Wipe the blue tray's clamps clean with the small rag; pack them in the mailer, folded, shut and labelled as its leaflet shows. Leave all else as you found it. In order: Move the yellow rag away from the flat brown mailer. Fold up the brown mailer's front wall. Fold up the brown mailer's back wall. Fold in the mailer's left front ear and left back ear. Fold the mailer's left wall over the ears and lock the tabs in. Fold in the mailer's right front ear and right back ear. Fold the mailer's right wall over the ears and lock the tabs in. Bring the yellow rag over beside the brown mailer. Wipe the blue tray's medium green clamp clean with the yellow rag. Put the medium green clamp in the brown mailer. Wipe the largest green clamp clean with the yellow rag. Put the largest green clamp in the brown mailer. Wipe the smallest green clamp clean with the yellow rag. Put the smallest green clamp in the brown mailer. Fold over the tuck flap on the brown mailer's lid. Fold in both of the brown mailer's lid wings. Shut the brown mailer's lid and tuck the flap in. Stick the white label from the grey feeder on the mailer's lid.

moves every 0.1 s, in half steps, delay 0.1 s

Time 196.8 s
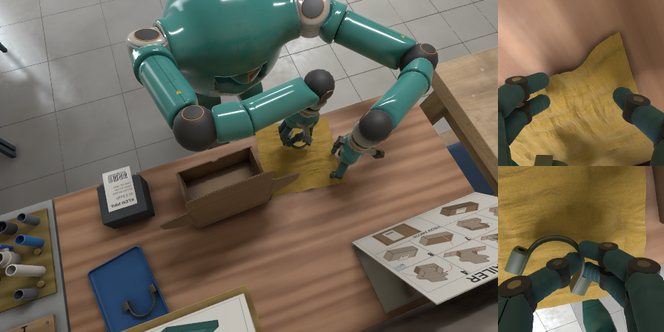C569 R533700351486598490401485494000t500493644i512505646m488506646e475634324 L566703334492600501469498405060t500539646i512462647m488462647e615661391

R497498508500530500500 L474520497497526490500
R500498504500516500500 L488528497498514496500
L503530496
R500500500 L522520485500500500500
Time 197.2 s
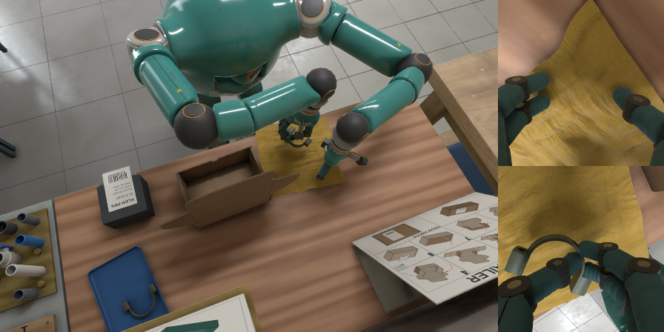C569 R532699353484598493403485517000t500493644i512505646m488506646e475633324 L560707333500600500450499413060t500539646i512462647m488462647e612663386

L540508472
L550506467500500500500
L554506465
L554506465i500499500
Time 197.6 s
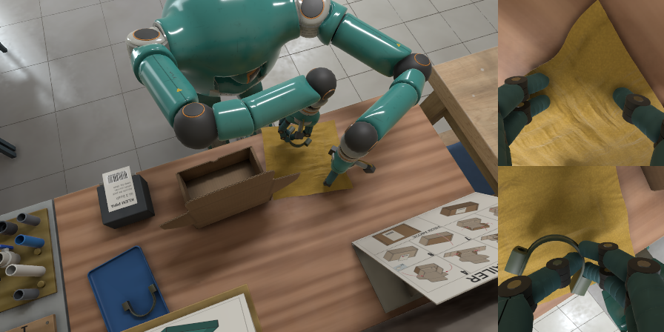C569 R532699353484598493403485517000t500493644i512505646m488506646e475633324 L567709329500600500450500413060t500539646i512462647m488462646e612664387

L554506465
L552506466
L545508469m500499500
L531516481
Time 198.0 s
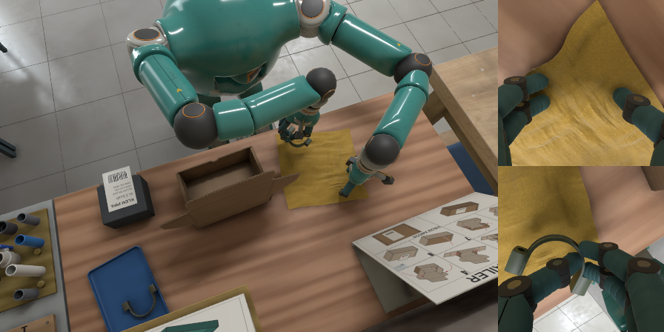C569 R532699353484598493403485517000t500493644i512505646m488506646e475633324 L578709321500600500450500413060t500539646i512462646m488462646e612663386

L514522491
L505524497
Lm500500501
hold
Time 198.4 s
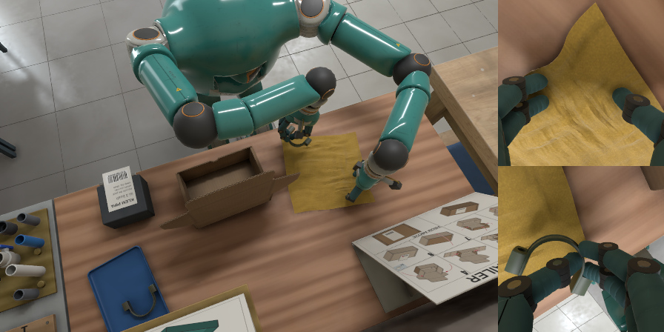C569 R532699354484598493403485517000t500493644i512505646m488506646e475633324 L581709319500600500450500413061t500539645i512461646m488461646e612664386

hold
R535510476 L506524499i500501501m500501501
R568520453
R580530445t500515492m500488494
R577534447t500517491i500485493m500486493
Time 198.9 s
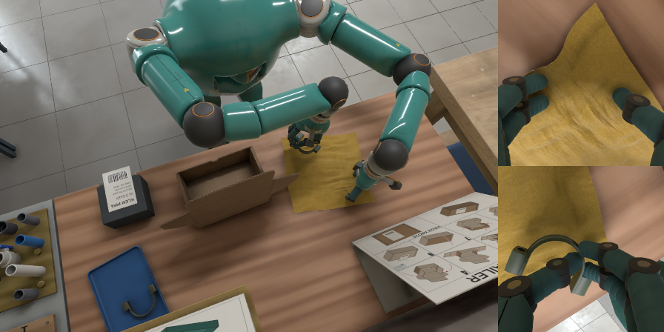C569 R543702346483598494403485517000t500493644i512505646m488506646e482637328 L581709319500600500450500413061t500539645i512462646m488462646e612663386

R573532449t500519489i500484491m500485492
R564530453t500520489i500483491m500484492 Li500501502
R541530471 Lm500501502
R510528493
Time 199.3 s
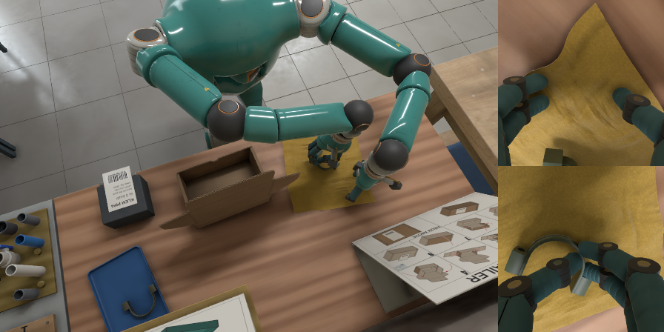C569 R555708338483598494403484517000t500494644i512505646m488506646e490643333 L581709319500600500450500413060t500539645i512462646m488462646e612663386

R468518520t500517490i500485492m500486493
R435508540t500513493i500488494m500489495
R419510553t500515492i500486493m500487494e444478458 Le504512507
R426506549t500518490i500484492m500486493
